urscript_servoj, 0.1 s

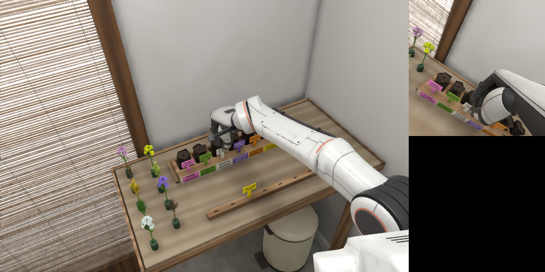R joints -8 1 105 -16 36 1, 669 93 129, 11 0 -99, 99 5 11, 8, tips 21 52 176, 34 81 178, 8 81 178, -14 57 90, -31 56 83. Torso joints 341. Base. Camera -80 356 918, 70 -19 -68, -33 -94 -8
servoj([-0.1410, 0.0259, 1.8318, -0.2855, 0.6220, 0.0156])
rq_move(240)
set_thumb([0.021, 0.052, 0.176])
set_index([0.034, 0.081, 0.178])
set_middle([0.008, 0.081, 0.178])
set_ring([-0.014, 0.057, 0.090])
set_little([-0.031, 0.056, 0.083])
set_torso([0.341])
set_base([0.000, 0.000, 0.0000])

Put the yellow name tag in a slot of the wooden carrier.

servoj([-0.1428, -0.0846, 1.9203, -0.2848, 0.6711, -0.0187])
rq_move(230)
set_thumb([0.021, 0.048, 0.176])
set_index([0.034, 0.085, 0.178])
set_middle([0.009, 0.085, 0.178])
set_ring([-0.014, 0.057, 0.093])
set_little([-0.030, 0.056, 0.083])
